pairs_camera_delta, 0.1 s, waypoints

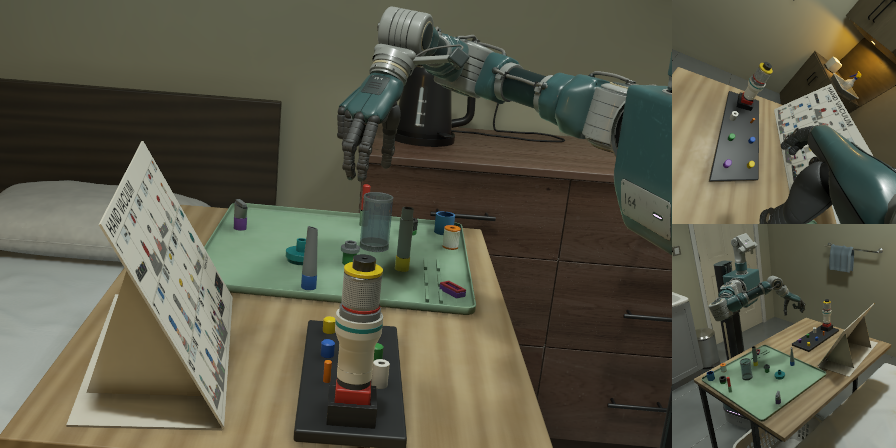R 55 -89 1437, -8 95 30, -50 22 -84, 82, tips 15 -2 124, 24 95 125, 6 95 125, -10 40 66, -22 39 59. Base. Camera 615, 7 -95 -31

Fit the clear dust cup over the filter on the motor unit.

position x=+5 y=-6 z=+60 rotation rx=+0.0 ry=+1.3 rz=+0.4 grip=-1 thumb thumb_x=+0 thumb_y=+0 thumb_z=+0 index index_x=+0 index_y=+0 index_z=+0 middle middle_x=+0 middle_y=+0 middle_z=+0 ring ring_x=+0 ring_y=+0 ring_z=-1 little little_x=+0 little_y=+0 little_z=-1 | base forward=-1 left=+0 turn_left=-0.1
